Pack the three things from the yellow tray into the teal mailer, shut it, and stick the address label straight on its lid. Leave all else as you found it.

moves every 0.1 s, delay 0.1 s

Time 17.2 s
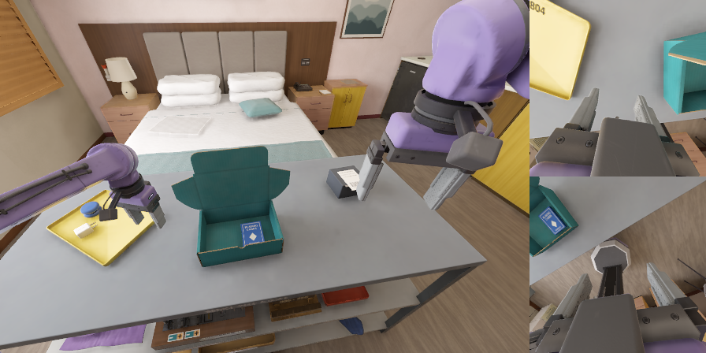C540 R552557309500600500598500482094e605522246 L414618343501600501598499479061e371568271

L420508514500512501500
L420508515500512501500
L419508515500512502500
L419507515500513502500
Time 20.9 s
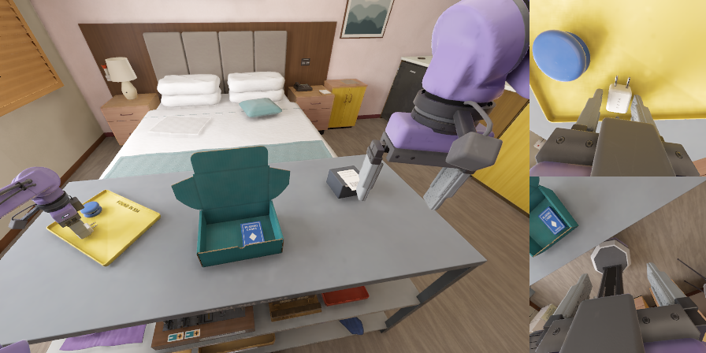C540 R552557308500600500598500482094e605522246 L344644355500600500578500438049e375569279

L500499500500500500497
hold
L500500500500500500497
hold
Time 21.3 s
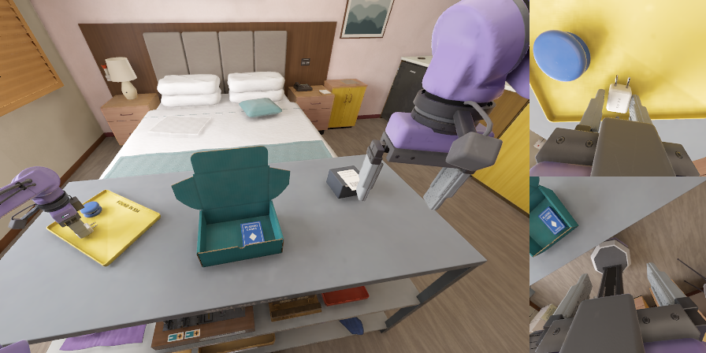C540 R552557308500600500598500482094e605522246 L344644355500600500578500438043e375568279

L501500500500500500497
hold
L501500500500500500497
hold
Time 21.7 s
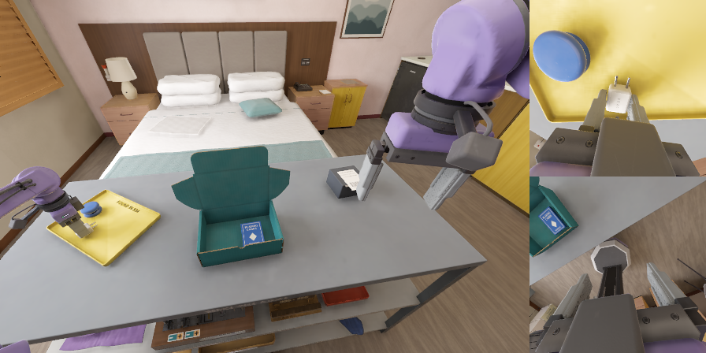C540 R552557308500600500598500482094e605522246 L344644355500600500578500438037e375568279

L500500500500500500497
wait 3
L500493500
L500485500
L500468500e496499490
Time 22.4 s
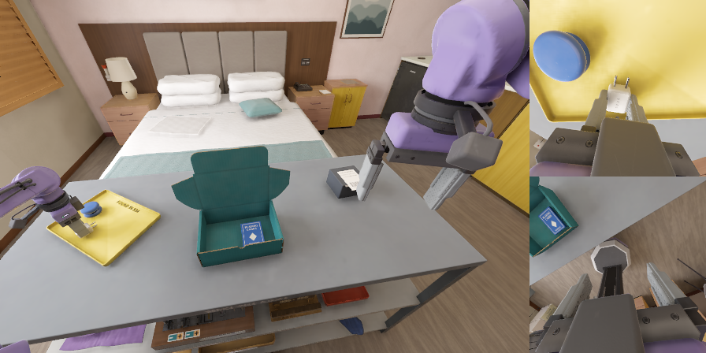C540 R552557308500600500598500482094e605522246 L344644355500600500578500438034e375568279

L500454499
L502443499
L505439498
L514443496
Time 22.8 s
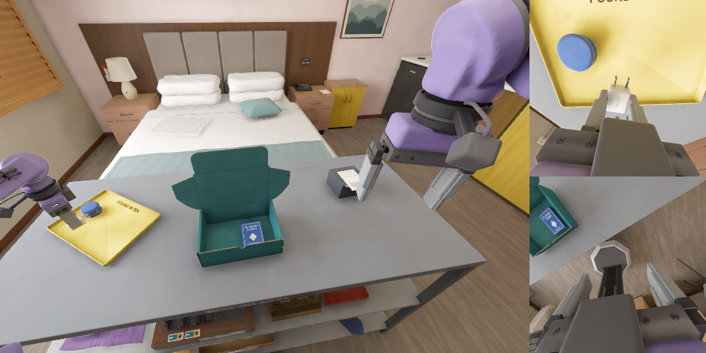C540 R552557309500600500598500482094e605522246 L344631355500600500578500438034e374568277

L524451494
L538463491
L551474488
L563484485
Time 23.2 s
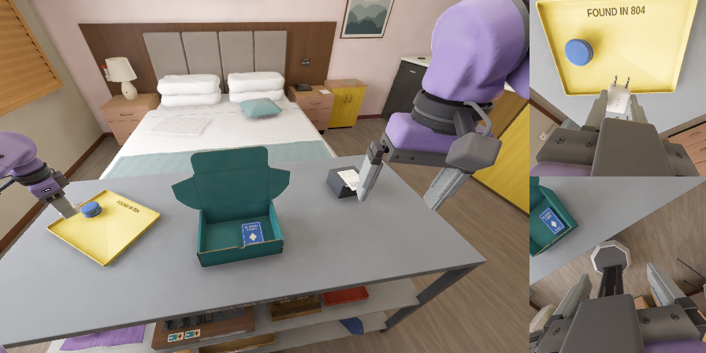C540 R552557308500600500598500482094e605522246 L352616353500600500578500438034e372567272

L570490483
L574494482500500500500
L576496481
L578497481
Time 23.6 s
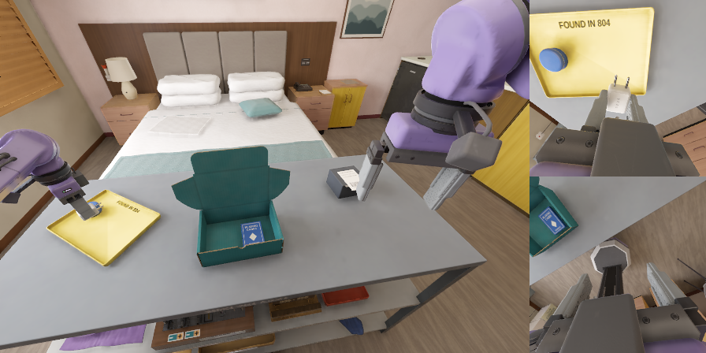C540 R552557308500600500598500482094e605522246 L372613348499600501578501438034e370575266

L578497480
L578498480
L578498480
L578498482
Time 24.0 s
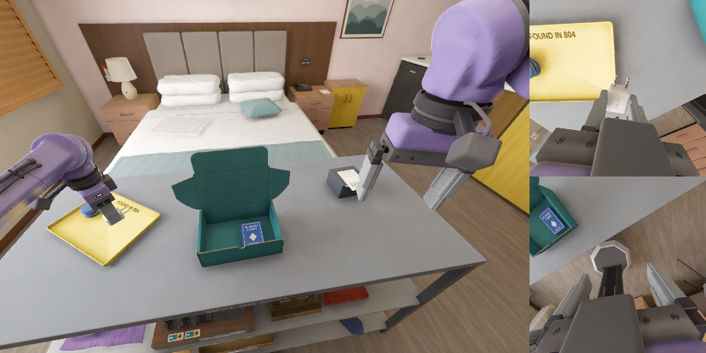C540 R552557308500600500598500482094e605522246 L395612343499600501578502438034e369577265

L579498484
L579499488e510461522
L579500492e516456529
L579501497e523453536
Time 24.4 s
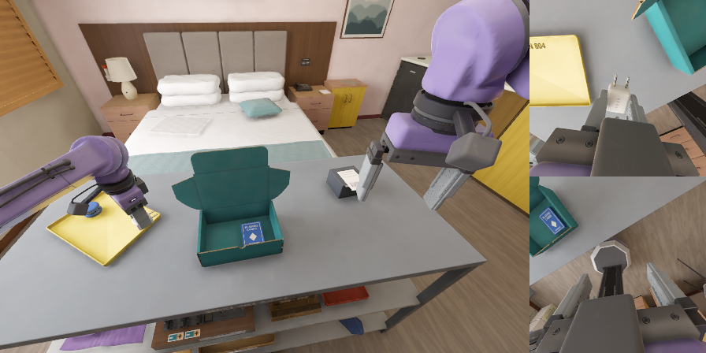C540 R552557308500600500598500482094e605522246 L418611339499600501579502438034e371569269

L579502502e531449540
L579503508
L579503512
L579504515
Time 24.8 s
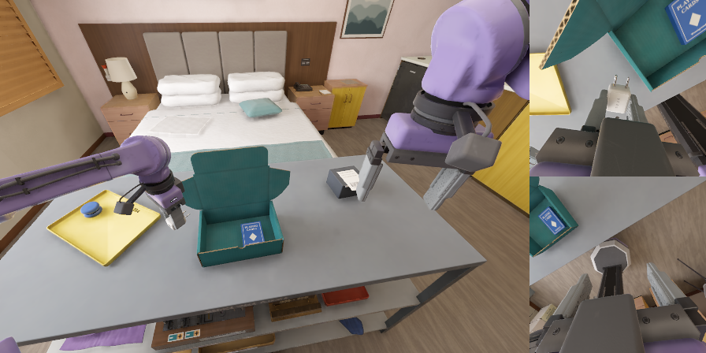C540 R552557308500600500598500482094e605522246 L441611340499600500578501438034e379554280

L579504517
L579504518e561476544
L579504518e563484541
L577504517e564490537
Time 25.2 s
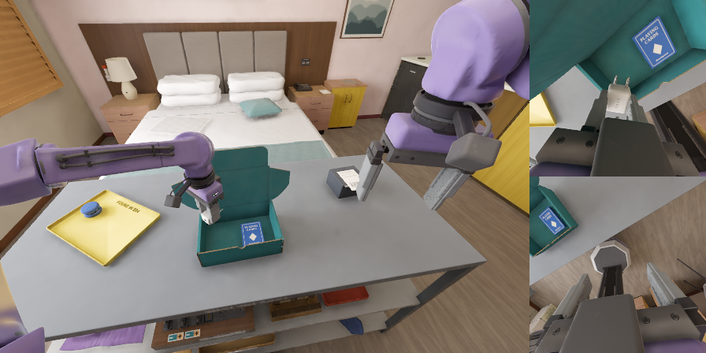C540 R552557308500600500598500482094e605522246 L463612345499600500578501438034e396542294

L573504516e562494532
L560503513e552498524
L545503510
L528502505
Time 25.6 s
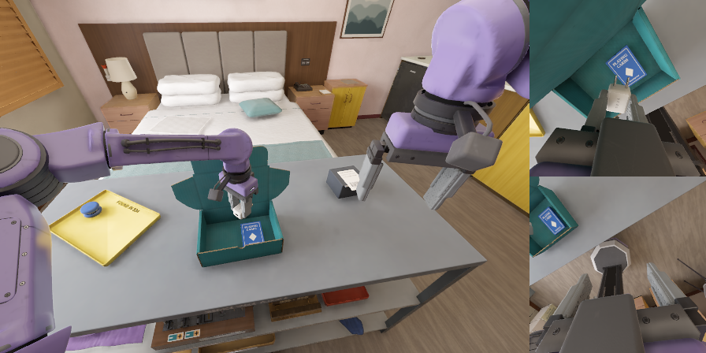C540 R552557308500600500598500482094e604522246 L484612350499600500578501438034e414539304

hold
hold
hold
L501500500
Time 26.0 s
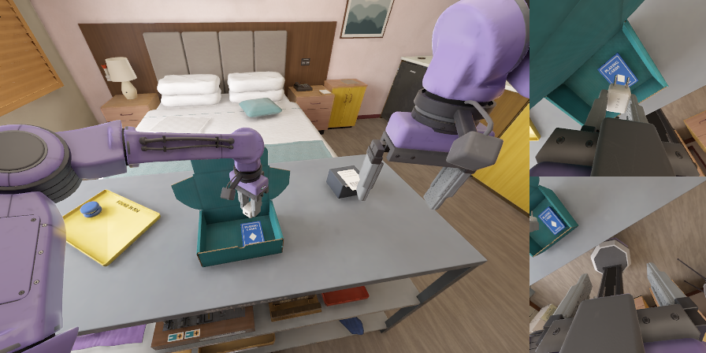C540 R552557308500600500598500482094e605522246 L489613351500600500578500438034e420539306

hold
L500501500
L500505500
L500511500
L500522500
L500533500
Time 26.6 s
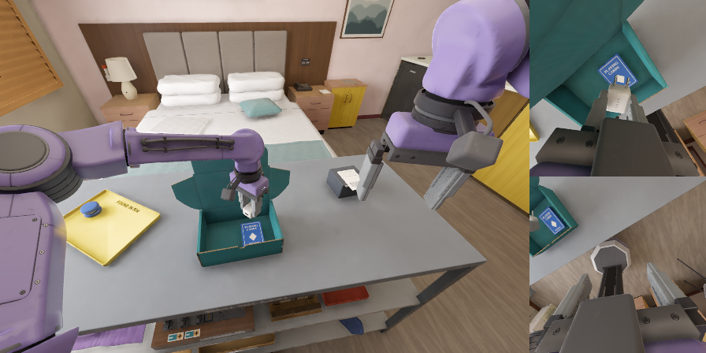C540 R552557308500600500598500482094e605522246 L489614351500600500578500438034e420540307

L500543500e502518511
L500548500e503521512
L500547500e503522512
L500542500
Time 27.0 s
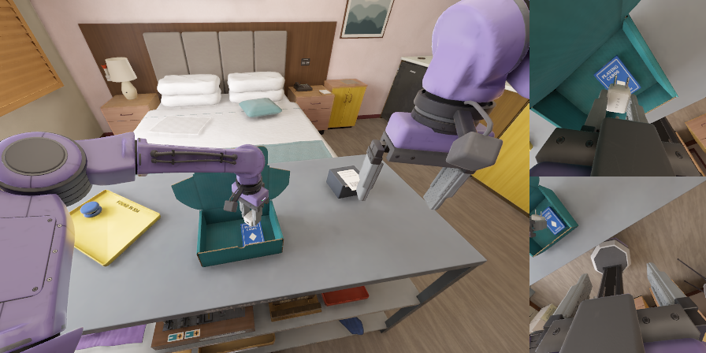C540 R552557308500600500598500482094e605522246 L489625351500600500578500438034e421544309

L500533500
L500526500
L500518500
L500512499500500500513
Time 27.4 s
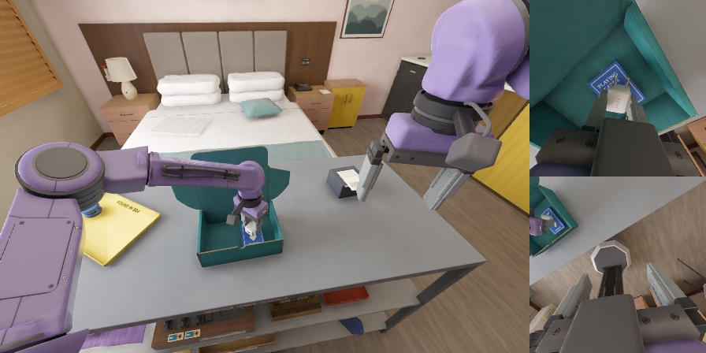C540 R552557308500600500598500482094e605522246 L489637351500600500578500438034e422549312

L500506500
hold
hold
hold
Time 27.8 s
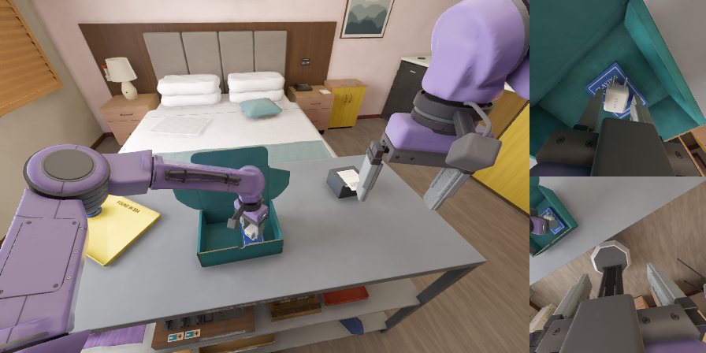C540 R552557308500600500598500482094e605522246 L489640351500600500578500438047e423550313

hold
L500492500
L500482500
L500464500e494485492
L499447500e492479488
L496437499500499500500e489475485
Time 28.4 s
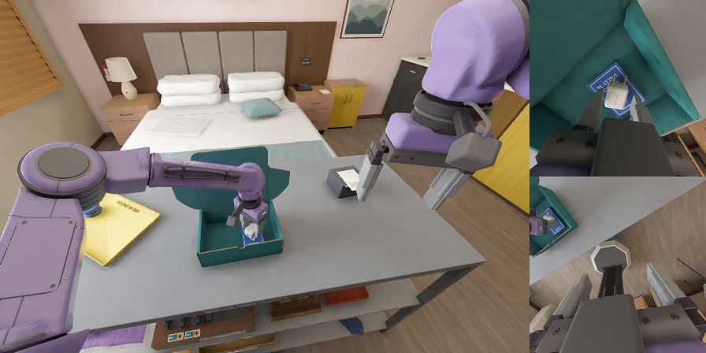C540 R552557308500600500598500482094e605522246 L489636351500600500578500438047e422548312

L490434498500498500500e486474482
L475447495501496500500e473478478
L457464493503493500534e459485474
L439480491504490499500e445494469
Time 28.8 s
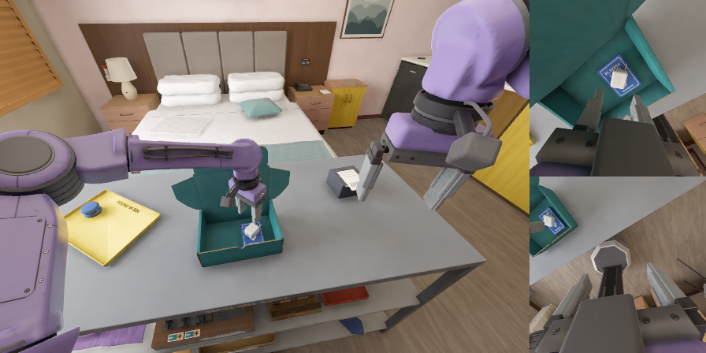C540 R552557309500600500598500482094e604522246 L487617351500600501579501439047e418541307

L428490489504488499500e438502464
L423496488504487499500e435510459
L422499487504487499500e435519456
L422500487505486500500e437527453
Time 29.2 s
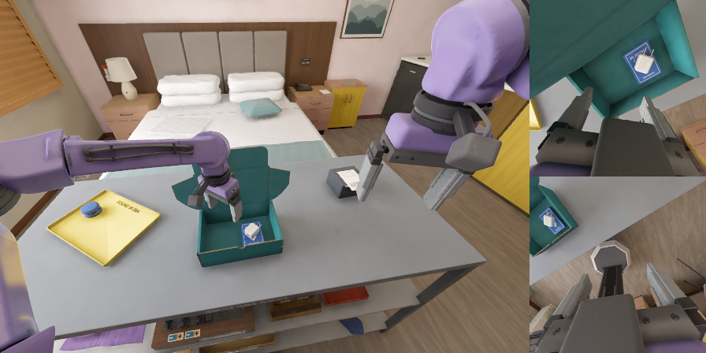C540 R552557308500600500598500482094e605522246 L467612348501600505586502448081e401540296

L421500488505487500500
L421501490505486500500
L421502494504487499500
L423504500504487499500e462562458
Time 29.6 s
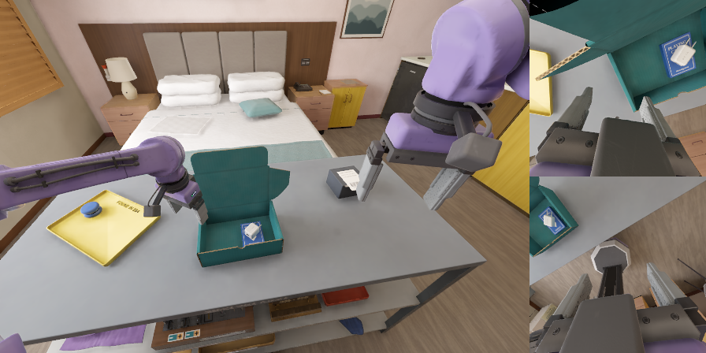C540 R552557309500600500598500482094e605522246 L444611345501599511592504461081e381549282

L424505506504487500500e471564464
L424507512505486500500
L423508518505486500500
L423510523505486500500
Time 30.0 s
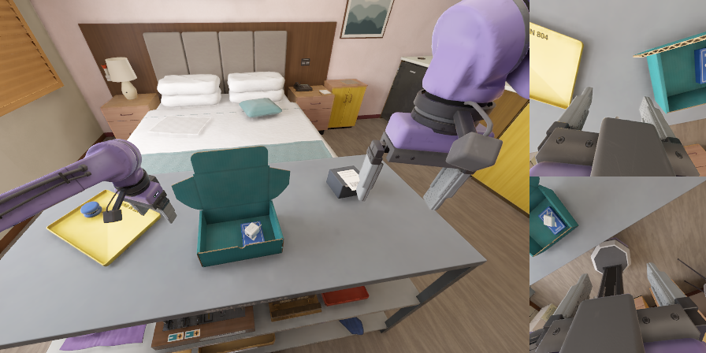C540 R552557309500600500598500482094e605522246 L421612346501599516596503474081e371568270

L423510527505486500500
L424511530505486500500
L424511531505486500500
L424511531505486500500
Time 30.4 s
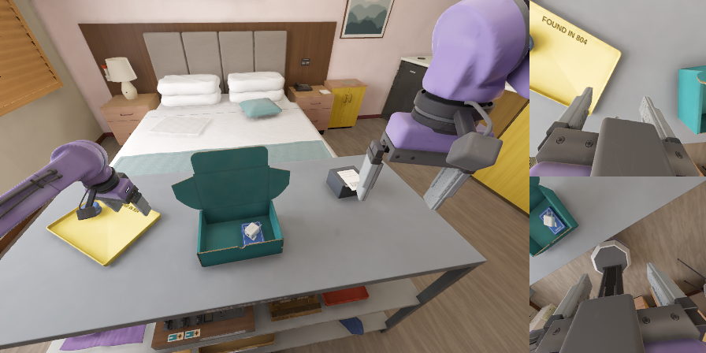C540 R552557309500600500598500482094e605522246 L398614353500598521599503488081e369578265

L423510532505486500500
L423510532505486501500
L423510532505486501500
L423510532506486501500
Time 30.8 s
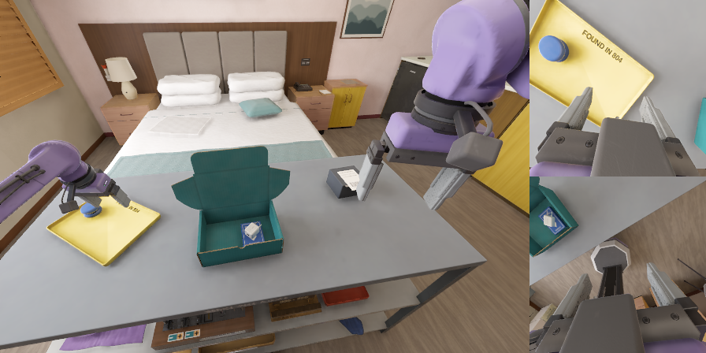C540 R552557308500600500598500482094e605522246 L376618363498597525600502502081e369576266

L423510532506486500500
L424509531506486500500
L428507530506487501500
L440505525505489501500
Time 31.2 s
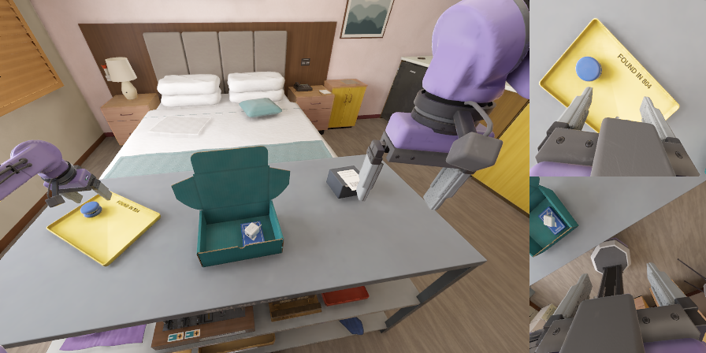C540 R552557308500600500598500482094e605522246 L354621372495596529599500516081e373566274

L456502520504492502500
L473501513
hold
L494500504502499501500
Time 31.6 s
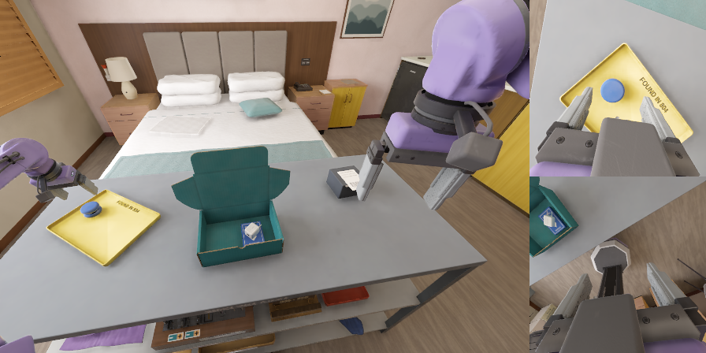C540 R552557308500600500598500482094e605522246 L338623378492594532597500526081e379563285

hold
hold
hold
L500505500500500500497
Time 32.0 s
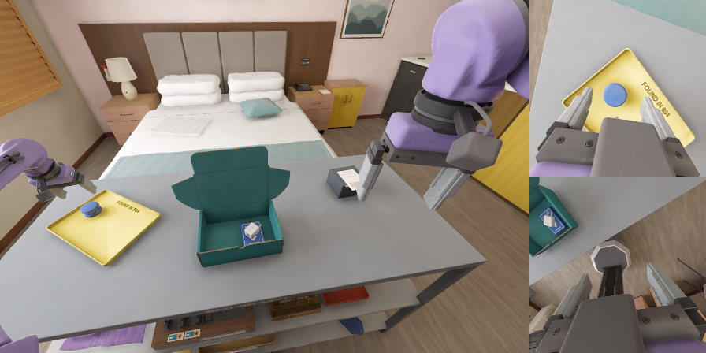C540 R552557308500600500598500482094e605522246 L337623379491594533596500527081e380564286

L500512499
L500525499
L500536499
L499542499
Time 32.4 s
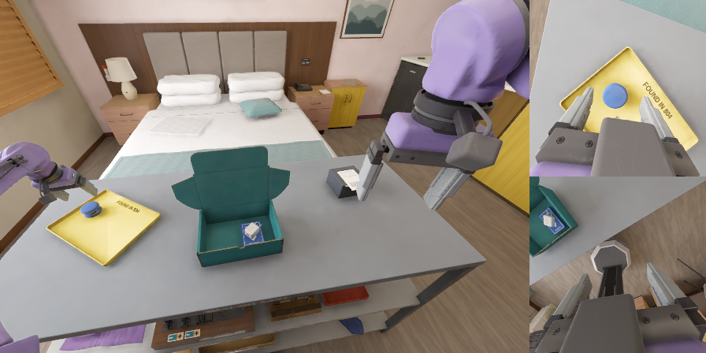C540 R552557309500600500598500482094e605522246 L337627379491594533596500527078e380564287

L499542499
L500536499
L500529499
L500521500
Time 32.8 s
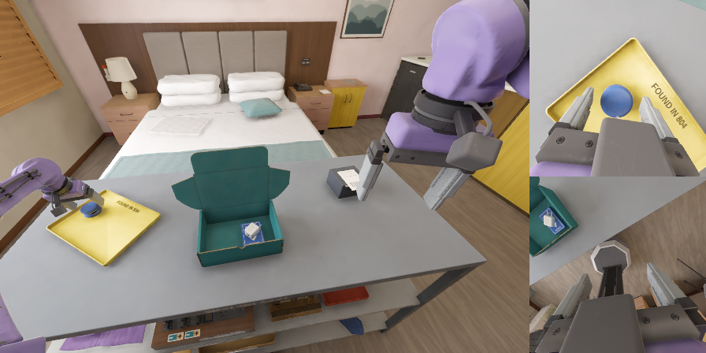C540 R552557308500600500598500482094e605522246 L337639379491594533596500527078e381568288

L500514500
L500508500
hold
hold
